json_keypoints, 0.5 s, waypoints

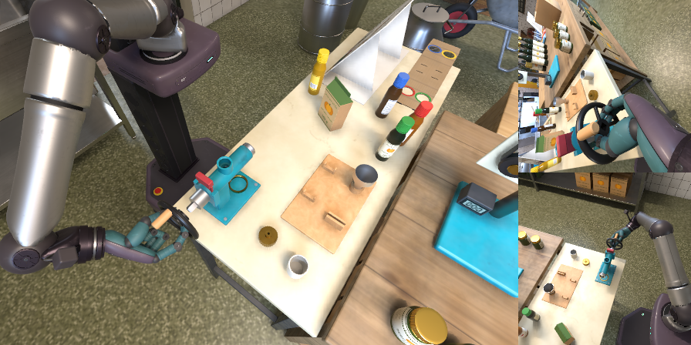R 441 -368 124, 15 98 -11, 72 -18 -67, 27, tips 14 25 124, 24 67 125, 6 67 125, -10 43 56, -22 42 51. Base. Camera 677 -454 649, -26 46 -85, 83 55 4
{"arm": {"points": [423.0, -486.1, 136.8, 423.8, -363.8, 139.2, 457.5, -372.3, 108.1], "thumb": [14.4, 25.4, 123.8], "index": [23.7, 66.7, 124.8], "middle": [5.9, 67.4, 124.8], "ring": [-10.2, 42.7, 55.5], "little": [-21.9, 41.6, 50.7]}, "base": [0.0, 0.0, 0.000]}

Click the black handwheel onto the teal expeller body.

{"arm": {"points": [424.9, -480.8, 137.6, 430.0, -359.9, 135.1, 452.9, -365.5, 113.9], "thumb": [17.0, 51.7, 114.8], "index": [23.0, 54.5, 121.0], "middle": [4.9, 54.2, 119.3], "ring": [-10.6, 42.2, 56.0], "little": [-21.2, 40.7, 51.5]}}
